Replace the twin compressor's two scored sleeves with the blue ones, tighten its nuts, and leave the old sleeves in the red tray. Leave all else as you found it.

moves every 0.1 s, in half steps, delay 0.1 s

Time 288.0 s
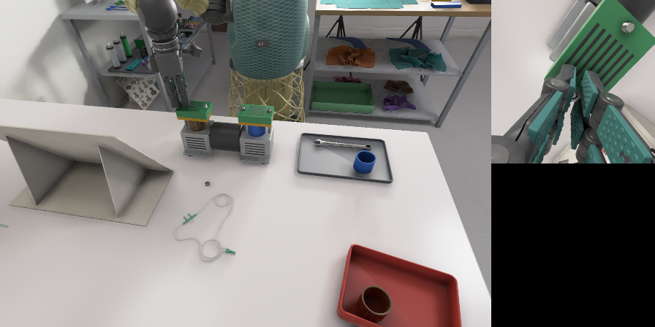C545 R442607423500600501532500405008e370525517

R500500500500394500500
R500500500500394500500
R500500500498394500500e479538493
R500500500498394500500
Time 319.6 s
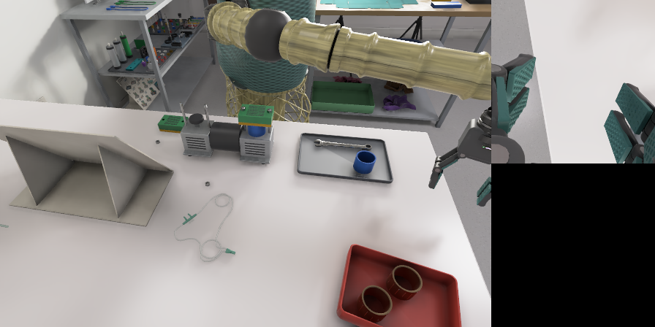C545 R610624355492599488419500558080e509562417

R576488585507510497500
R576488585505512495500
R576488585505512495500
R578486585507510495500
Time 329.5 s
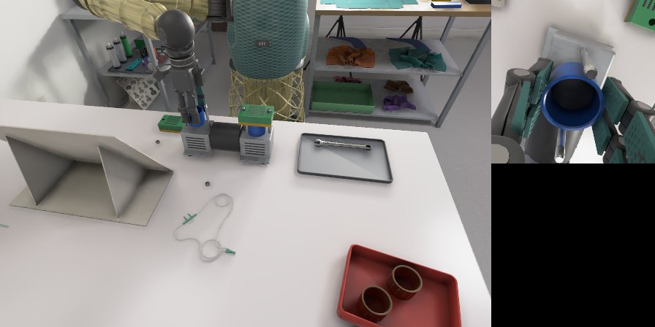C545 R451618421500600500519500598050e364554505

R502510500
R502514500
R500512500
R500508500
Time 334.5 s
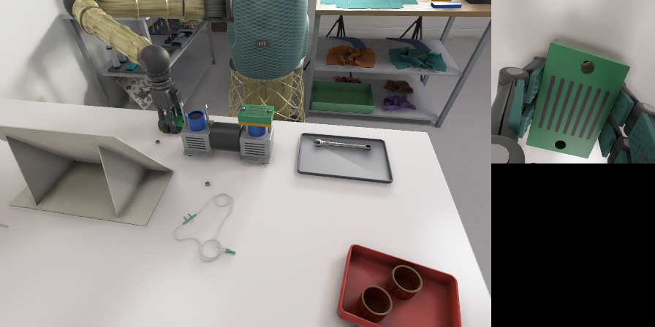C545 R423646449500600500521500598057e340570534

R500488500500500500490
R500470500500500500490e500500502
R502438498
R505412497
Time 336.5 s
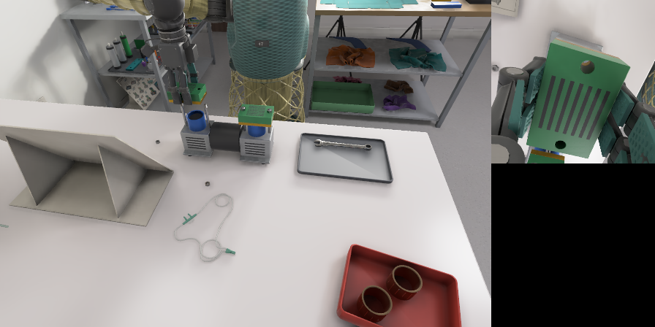C545 R449600422500600500520500598057e364548508

hold
hold
R508502499
R517508497
R512512498500498502500
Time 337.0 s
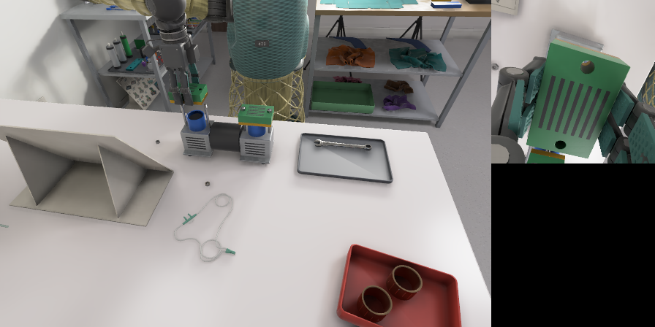C545 R450601422500600500520500598057e365548507

R504512499
R500510502
R500510502
R500510500
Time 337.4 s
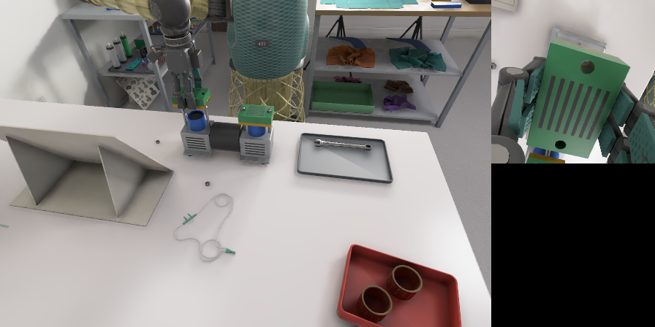C545 R451604422500600500519500598057e365549507

R502508500
R502510500
R500510500
R500510500
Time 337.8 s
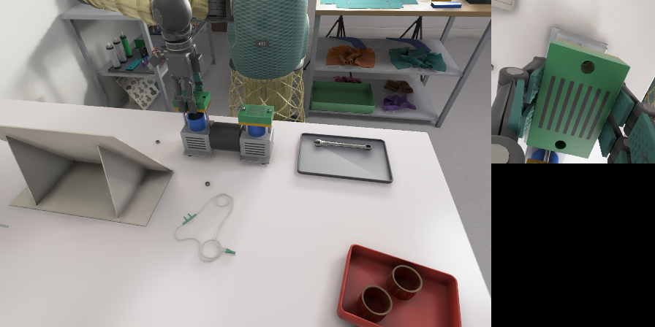C545 R451607421500600500519500598057e365550506

R500508500
R502504500
hold
hold
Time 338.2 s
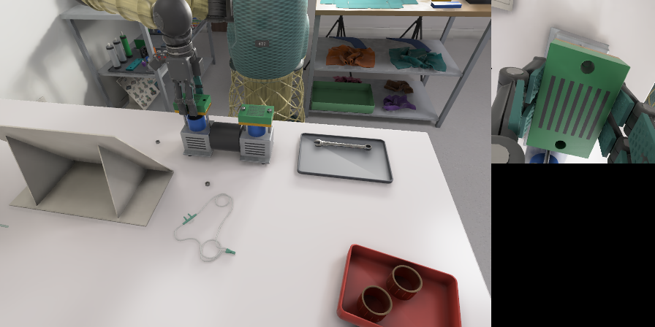C545 R451609421500600500519500598057e365550506

hold
R500502502
R500506502
R500508500
R502506500
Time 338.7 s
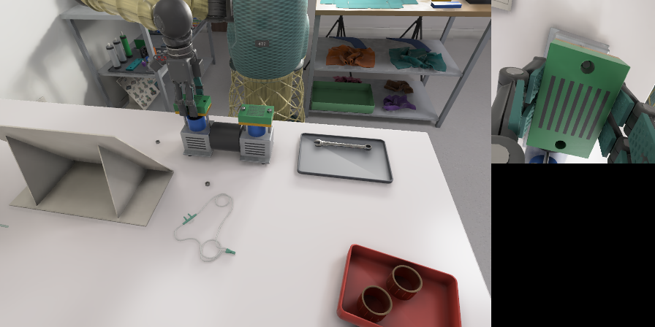C545 R451610421500600500519500598057e365551506

R502502500
hold
hold
R500508502
R500518502
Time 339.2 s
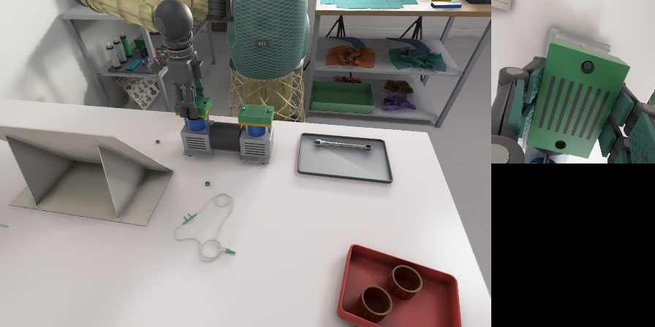C545 R451611421500600500519500598057e365551506

R502518500
R502510500
hold
R500502500500500500518
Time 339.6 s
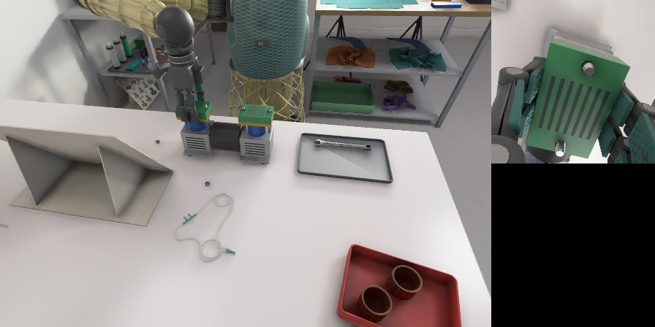C545 R451615422500600500519500598057e364552506

R500502500
hold
hold
R502494500
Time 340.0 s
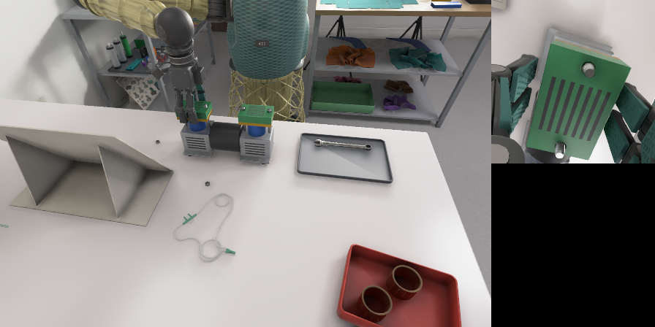C545 R451615421500600500519500598076e364553506

R502468500
R502442498500498500469
R504432486500492500500
R507444467500480500500e523488483
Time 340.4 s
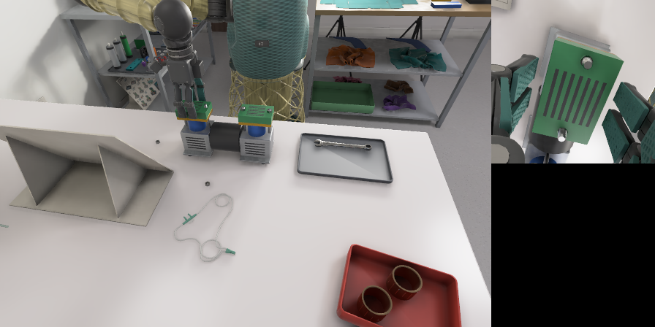C545 R451607421500600500518500598064e366548506

R516468434500460500500e541504458
R523492406500442500500
R524510398500434502500
R523524404498432502500
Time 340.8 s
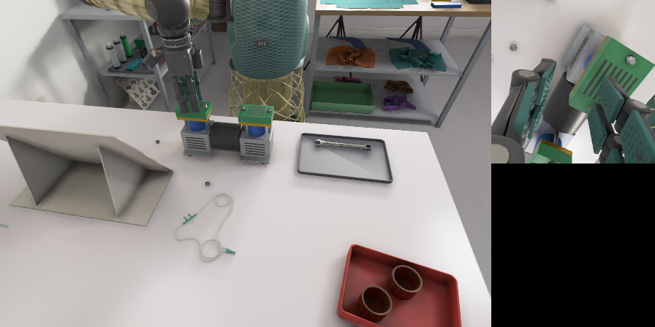C545 R454601405501600501484499599045e378551494

R518552424498432502500
R513580443498432502500
R511598453498432500500
R508604459498432500500
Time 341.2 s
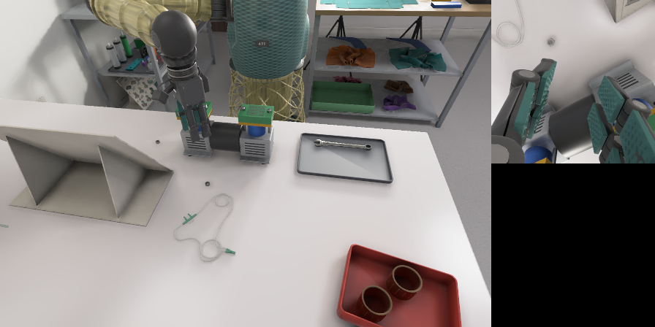C545 R458614390500600501437499578045e386560485

R508600461498436502500
R509592467498442502500
R506568477498456500500
R504544484498472500500
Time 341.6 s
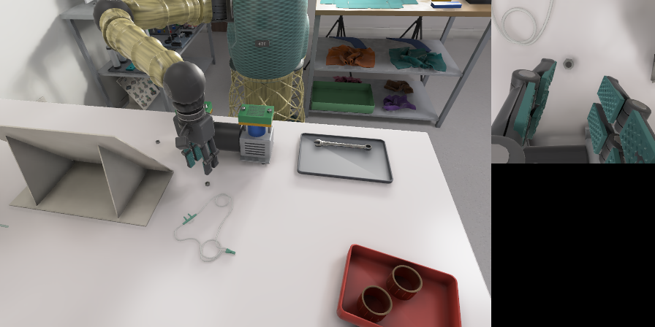C545 R460634382500600501409499542045e390571479

R501518492498488500500
R502506498
hold
hold
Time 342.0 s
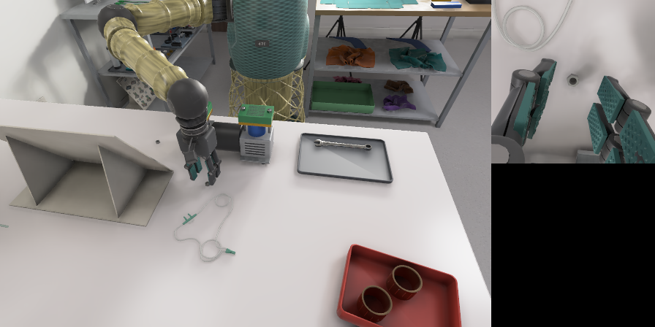C545 R460638380500600500406500534045e391572479

R500524500500500500477
R500546498500502500500
R500544498
R500526500
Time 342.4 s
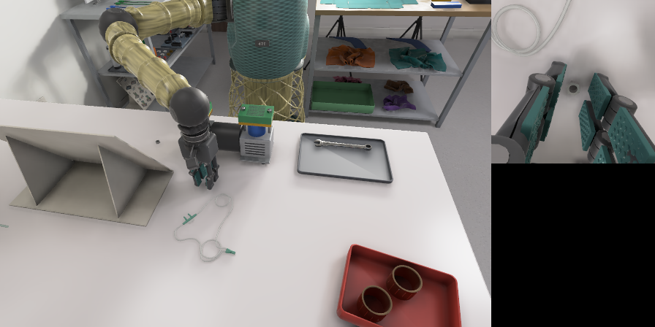C545 R460645380500600500406500535022e391576478

R500514500
R500510500
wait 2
R500504500
R500502500e498508500
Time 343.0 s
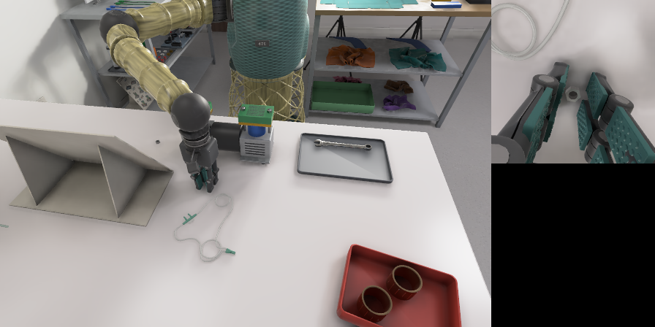C545 R460646380500600500406500535022e391576478

R500500500
R500500500500500500490
R500500500500500500490
R500500500500500500478
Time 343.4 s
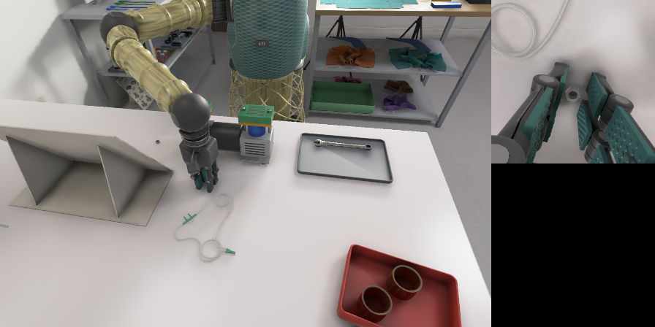C545 R460646380500600501406500535012e391577478

hold
hold
hold
hold
R500490500
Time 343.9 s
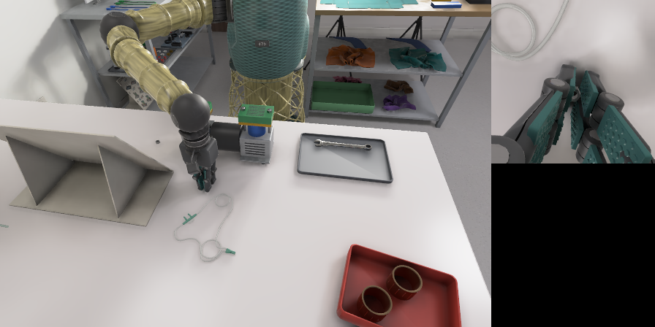C545 R460646380500600501406500535008e391577478

R502476502
R502446510500494502500
R501420522500488502500
R502404537500480500500
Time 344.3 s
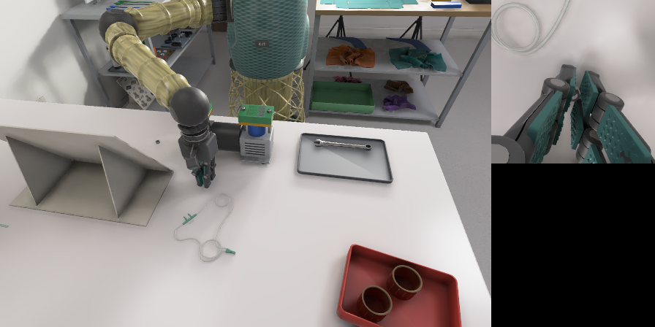C545 R460638381499600500405499532008e389571480

R503400547500474498500
R502402553502472500500
R502404555502472500500
R505408557502470500500
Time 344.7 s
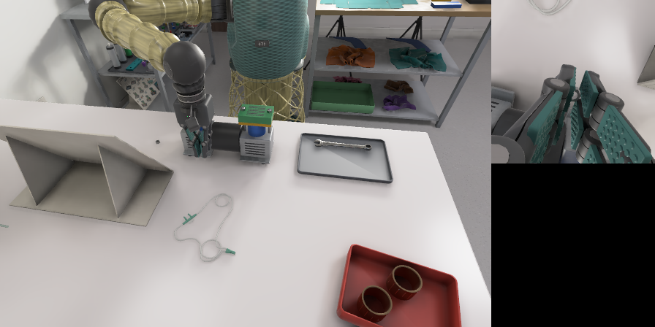C545 R460617392500600499401500514008e383561486

R503416561502470500500e473470528
R503440571502472500500
R502472577502476500500
R504490563502482500500
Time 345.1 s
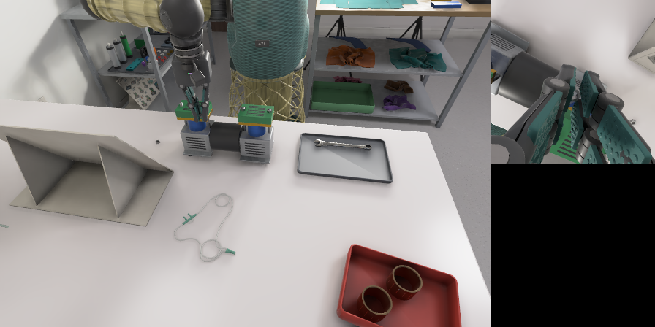C545 R461601406500600499400499492008e376556494

R504496541502490498500
R503502521504494499500
R501502508502498500500
hold
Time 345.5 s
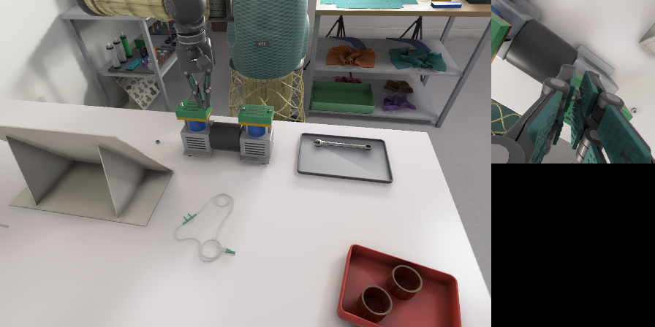C545 R461600414500600500401500485008e373555496

hold
R500506510
R499514520
R496514524
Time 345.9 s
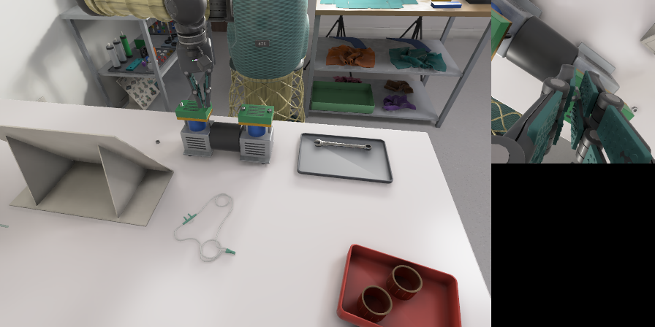C545 R461601416500600500401500485008e372556497

R498514524
R500514514
R501514504
R500512500
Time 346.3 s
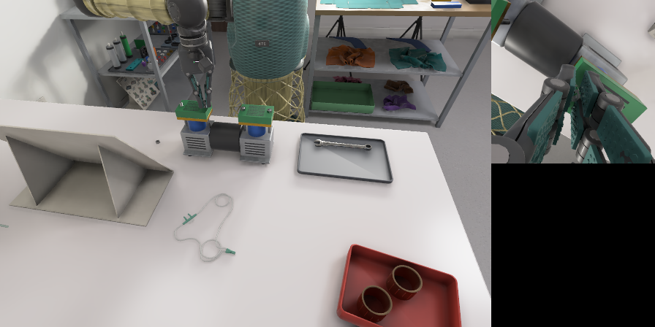C545 R460605419500600500401500485008e370557498

R500508500500506500500
R502502500500544500500
R502500500500582500500e502490502
R502500500500600498500
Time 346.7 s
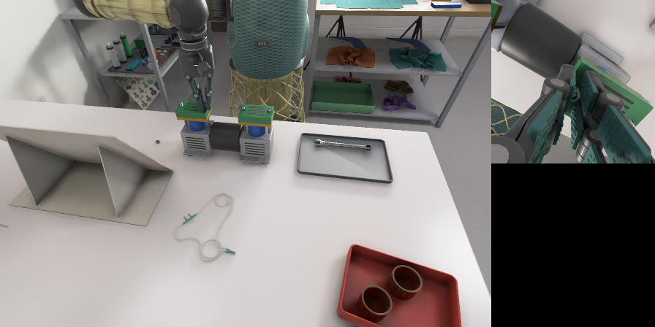C545 R460606420499600500400499508008e370556499

R500500500500602498500
R502500500500604500500
R502500498500604500500
R502500498500604500500e503484505
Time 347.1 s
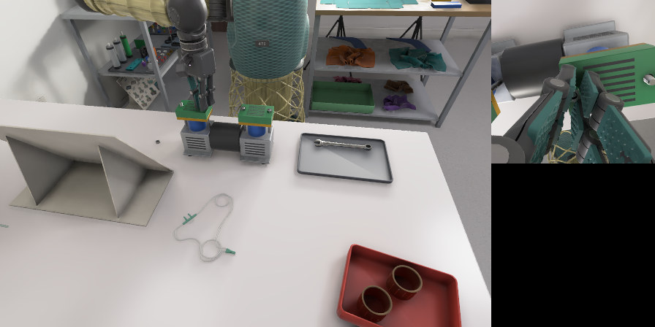C545 R460606420500600500435500576008e371551500

R502500498500604500500
R500500498500602500500
R500500498498602500500
R500498498498602500500
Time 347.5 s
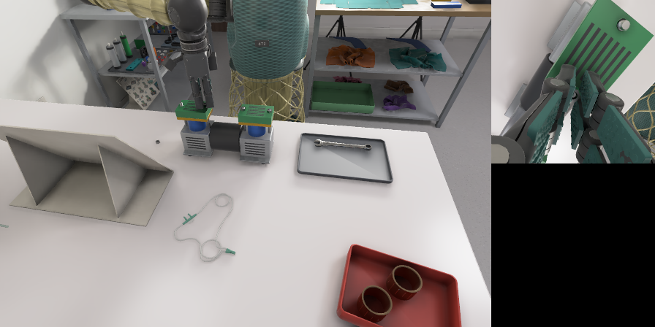C545 R460606420500600501508499600008e372546501

R500498498500604500500
R502498498500604500500e507476507
R502498498498602500500
R500498498498602500500
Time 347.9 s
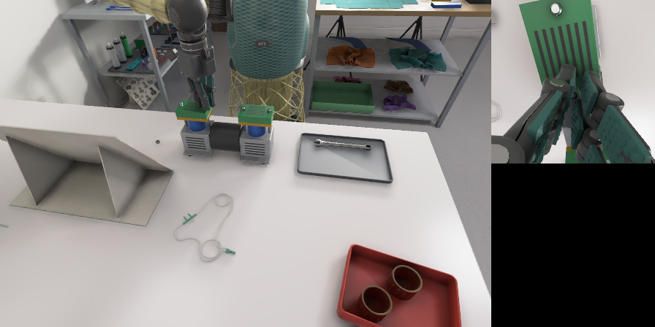C545 R460606420500600501576500565008e373541503

R500498498500604500500
R500498498500604500500e511474506
R500498498498602500500
R500498498498602500500
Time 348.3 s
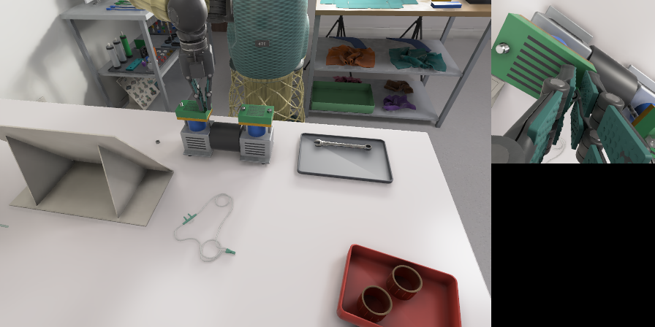C545 R460606420500600501600500491008e376535505

R500498498500602500500
R500498498500604500500
R500496498500604500500
R500496498500604500500e519466509
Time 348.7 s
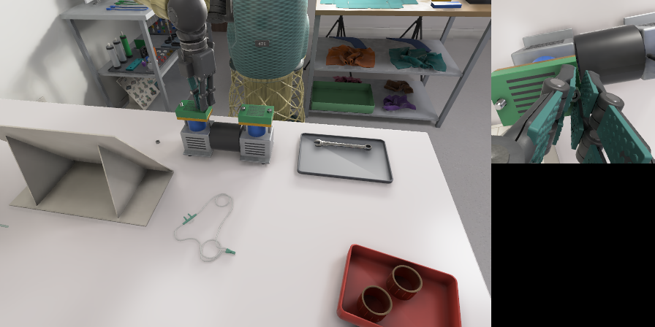C545 R460606420501600500564500423008e380527507

R500496498500602500500
R500494498500602500500
R500492498500604500500
R500490498500604500500
